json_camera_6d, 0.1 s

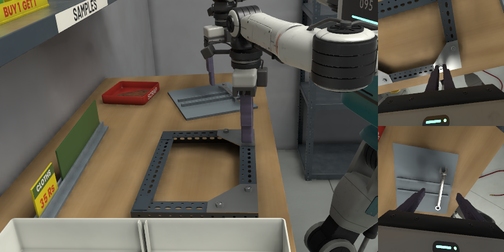R 126 -150 1315, 11 91 41, 96 -20 19, 102. L 134 21 974, 7 91 41, 21 -41 89, 12. Base. Camera 478, -7 -91 -41
{"right": {"position": [0.126, -0.150, 1.315], "rotation": [-0.258, -0.374, 0.891, 0.960, -0.200, 0.194], "gripper": 0.102}, "left": {"position": [0.134, 0.021, 0.974], "rotation": [-0.976, -0.020, 0.219, 0.207, -0.412, 0.887], "gripper": 0.012}, "base": [0.000, 0.000, 0.000]}

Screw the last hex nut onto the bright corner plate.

{"right": {"position": [0.126, -0.150, 1.315], "rotation": [-0.258, -0.374, 0.891, 0.960, -0.200, 0.194], "gripper": 0.102}, "left": {"position": [0.134, 0.021, 0.974], "rotation": [-0.809, -0.185, 0.558, 0.583, -0.370, 0.723], "gripper": 0.000}, "base": [0.000, 0.000, 0.000]}
